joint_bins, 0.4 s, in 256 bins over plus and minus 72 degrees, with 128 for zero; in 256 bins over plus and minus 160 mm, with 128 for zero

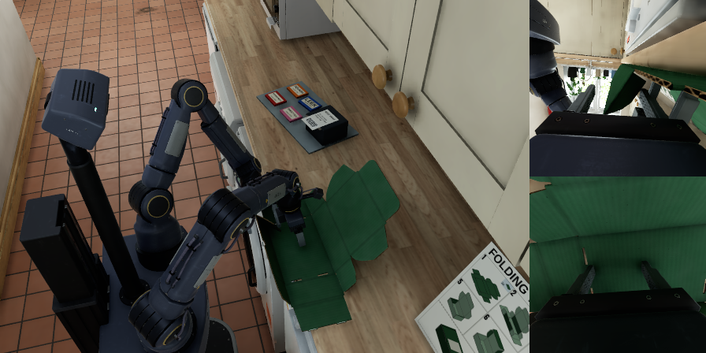R joints -34 45 3 87 -30 55 53, 482 53 16, 18 0 -98, 1 -100 0, 84. L joints 24 34 9 119 59 66 30, 382 71 48, 2 -98 -17, 100 2 0, 79. Torso joints 472. Base. Camera 233 -860 1164, 12 71 -69, 98 -21 -5

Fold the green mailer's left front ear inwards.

128 128 128 128 128 128 128 194 125 131 129 124 130 126 130 61 128 128 128 128
